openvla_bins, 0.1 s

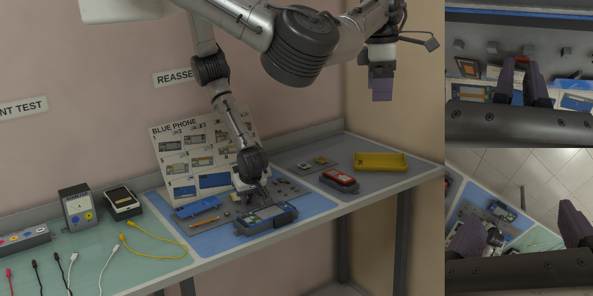R 345 -130 1006, 10 93 36, -20 38 -90, 94. L 79 157 1465, -5 69 72, -94 21 -27, 16. Camera 721, -10 -93 -36

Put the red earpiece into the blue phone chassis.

128 128 128 128 128 128 255 127 127 113 128 124 126 37
